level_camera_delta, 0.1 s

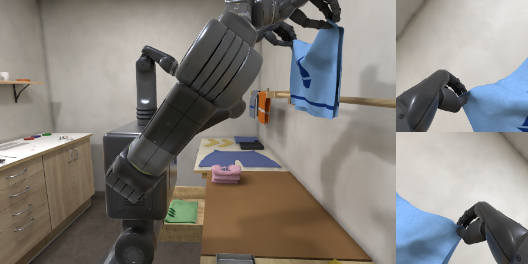R 321 -158 614, 84 54 -2, 54 -84 -1, 0, tips 15 40 123, 21 54 125, 4 53 125, -12 47 121, -27 50 110. L 328 -159 866, 84 54 -2, -54 84 1, 0, tips 16 -40 123, 21 -55 125, 4 -55 125, -13 -48 120, -28 -52 109. Base. Camera 1390, 0 18 98, 100 1 0

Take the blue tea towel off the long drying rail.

R494497502500500499500t501511496i499492497m500497499r500500500l500501500 L494497501500500499500t501489496i499508497m500503498r500500500l500500500 B472504546
